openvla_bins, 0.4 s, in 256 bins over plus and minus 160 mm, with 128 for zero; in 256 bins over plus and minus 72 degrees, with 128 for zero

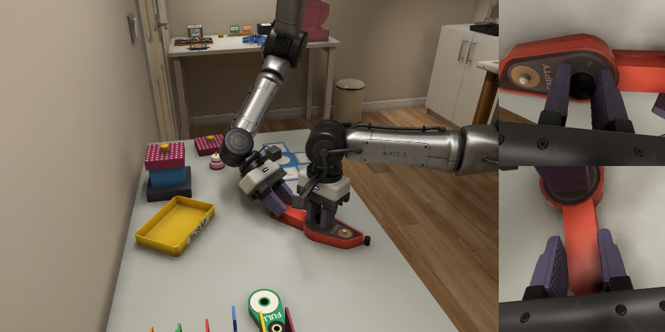R 80 88 827, 64 75 -15, -62 40 -67, 31. L 152 107 774, 3 87 49, -69 -33 64, 24. Base. Camera 519, -3 -87 -49

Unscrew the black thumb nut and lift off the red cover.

128 128 128 128 128 128 0 128 129 128 125 65 92 102 128 128 128
